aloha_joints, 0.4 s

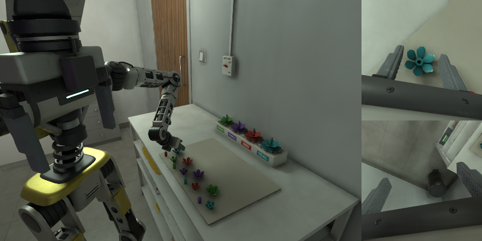R joints 145 48 -114 110 -51 97 -124, 348 -203 450, 0 0 -100, 0 100 0, 110. L joints 61 66 -124 129 -155 102 168, 218 400 50, 10 70 -71, 99 -14 0, 59. Torso joints 468. Base. Camera 583 -373 583, -37 83 -41, 92 38 -5
[1.066, 1.154, -2.160, 2.260, -2.704, 1.774, 2.939, 0.53, 2.528, 0.841, -1.982, 1.916, -0.890, 1.695, -2.156, 1.00, 0.468, 0.000, 0.000, 0.000]

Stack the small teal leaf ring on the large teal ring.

[1.025, 1.115, -2.155, 2.194, -2.708, 1.739, 2.963, 0.53, 2.529, 0.841, -1.982, 1.916, -0.890, 1.695, -2.156, 1.00, 0.468, 0.000, 0.000, 0.000]
